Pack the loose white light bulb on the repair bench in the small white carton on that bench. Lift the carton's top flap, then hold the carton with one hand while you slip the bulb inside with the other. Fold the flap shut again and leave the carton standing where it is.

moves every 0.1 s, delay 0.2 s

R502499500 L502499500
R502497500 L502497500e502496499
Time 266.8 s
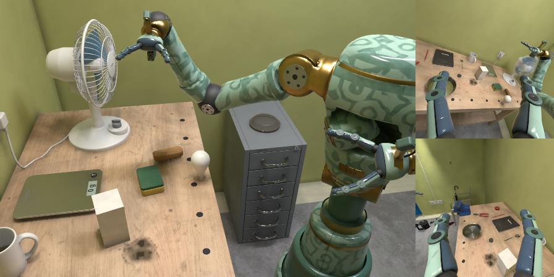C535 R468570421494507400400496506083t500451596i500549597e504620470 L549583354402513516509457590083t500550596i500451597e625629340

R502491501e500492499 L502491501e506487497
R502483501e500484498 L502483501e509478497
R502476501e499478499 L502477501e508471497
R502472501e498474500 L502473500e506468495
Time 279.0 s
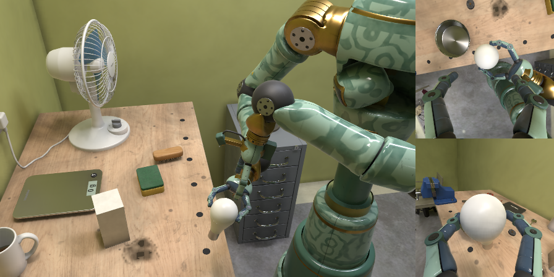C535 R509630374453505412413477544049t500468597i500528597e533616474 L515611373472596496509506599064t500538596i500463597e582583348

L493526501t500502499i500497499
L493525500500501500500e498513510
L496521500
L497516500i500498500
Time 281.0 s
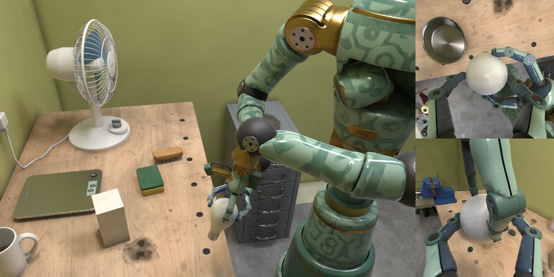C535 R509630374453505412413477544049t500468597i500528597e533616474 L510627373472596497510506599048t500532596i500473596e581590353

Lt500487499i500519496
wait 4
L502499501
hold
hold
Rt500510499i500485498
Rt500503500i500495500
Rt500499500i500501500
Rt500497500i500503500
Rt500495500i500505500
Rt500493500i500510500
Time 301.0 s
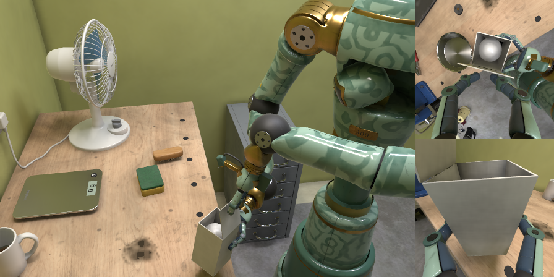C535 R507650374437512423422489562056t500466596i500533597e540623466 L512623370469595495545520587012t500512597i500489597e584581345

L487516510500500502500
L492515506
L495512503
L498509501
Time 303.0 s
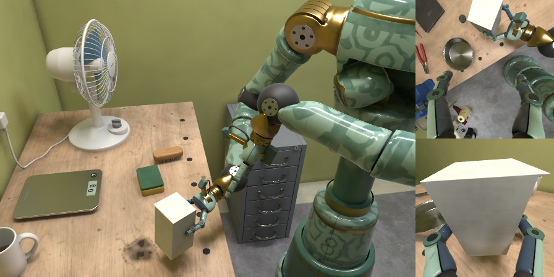C535 R482649384425516436434494575056t500466596i500533597e533619468 L516610373466594494544521587083t500548597i500453598e584577344

R452495521500511497500 L504498500
R453496520500511497500
R455498518499510497500
R463507515499509497500
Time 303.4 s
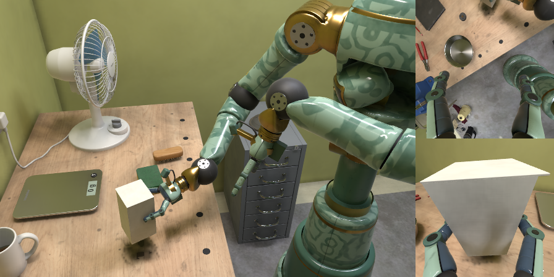C535 R460647393417520449447498585056t500466596i500533597e527616467 L518609373467594494544521587083t500549597i500451597e586576342

R473516512500507498500
R486523507
R497525502
R502520500
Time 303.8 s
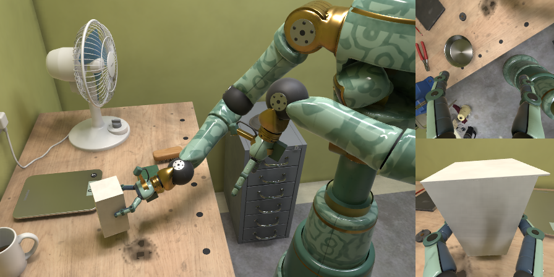C535 R445652399412523459457500590056t500466596i500533597e522616461 L518609373467594494544521587083t500549597i500451597e586576342

R503513500
R502508500
R501505500
hold
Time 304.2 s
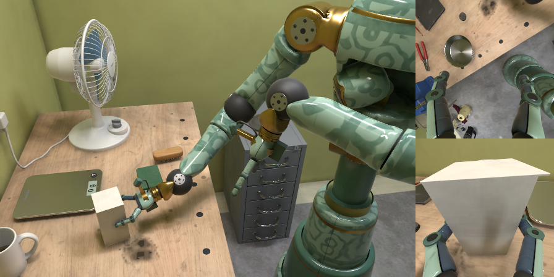C535 R445661400412523459457500590056t500466596i500533597e523618455 L518609373467594494544521587083t500549597i500451597e586576342

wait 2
R502499500t500506500i500490500
Rt500501500i500500501
Rt500498500i500502500
Rt500496500i500504500
Rt500493500i500506500
Ri500506500
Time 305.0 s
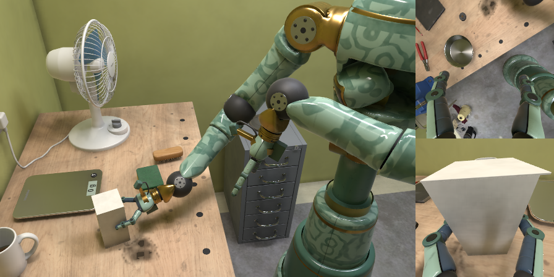C535 R445662399412523459457500590060t500464596i500535597e523618453 L518609373467594494544521587083t500549597i500451597e586576342

Rt500497500
hold
R505497502t500493500i500508499
R511495505t500492500
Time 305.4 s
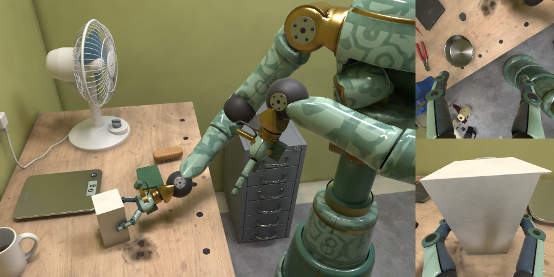C535 R445662399412523459457500590072t500458596i500541597e523618453 L518609373467594494545521587083t500549597i500451597e586576342

R517493509e508501519
R522490511e510499525
R527484512i500501500e512497530
R530476514
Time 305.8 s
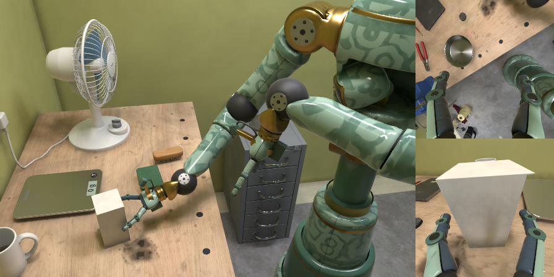C535 R449661401412523459457500590083t500450596i500548596e525618458 L518609373467594494544521587083t500549597i500451597e586576342

R530472514
R528472513
R523476510
R516483507
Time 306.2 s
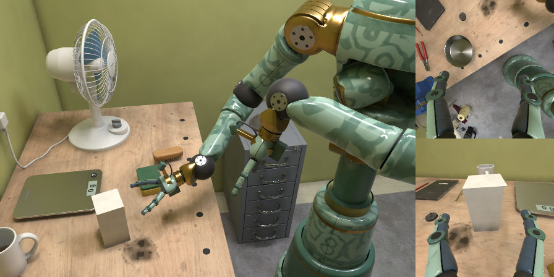C535 R461652407412523459457500590083t500450596i500549596e530616473 L518609373467594494544521587083t500549597i500451597e586576342

R509490504
L501499500
R502498500
hold
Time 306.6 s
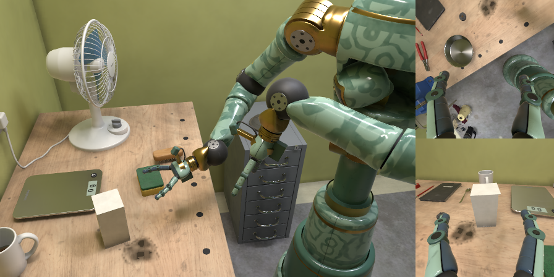C535 R468645410412523459457500590083t500450596i500549596e532612481 L518609373467594494544521587083t500549597i500451597e586576342

hold
hold
hold
hold
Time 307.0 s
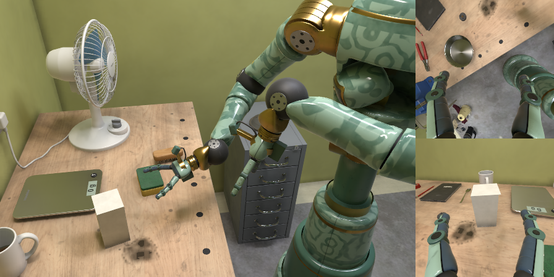C535 R468644410412523459457500590083t500450596i500549596e532612481 L518609373467594494544521587083t500549597i500451597e586576342

hold
hold
hold
hold
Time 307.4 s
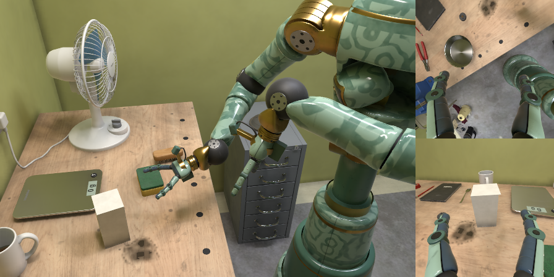C535 R468644410412523459457500590083t500450596i500549596e532612481 L518609373467594494545521587083t500549597i500451597e586576342

done
